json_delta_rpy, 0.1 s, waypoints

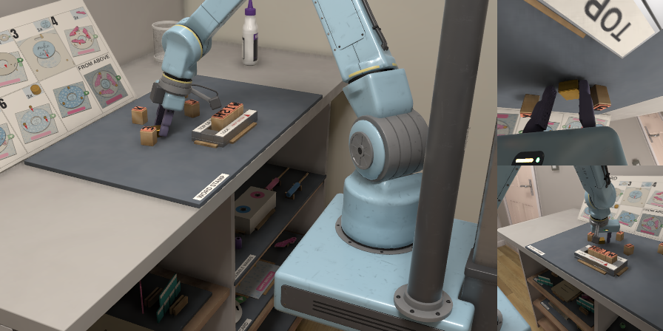R 550 -30 27, 21 22 -95, -72 69 0, 38. Camera -181 1051 573, 40 -81 -44, -90 -44 0

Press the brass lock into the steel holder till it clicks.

{"arm": {"position": {"x": 0.1, "y": 0.0, "z": 0.2}, "rotation": {"roll": -0.1, "pitch": 0.0, "yaw": 0.5}, "grip": 0.00}}
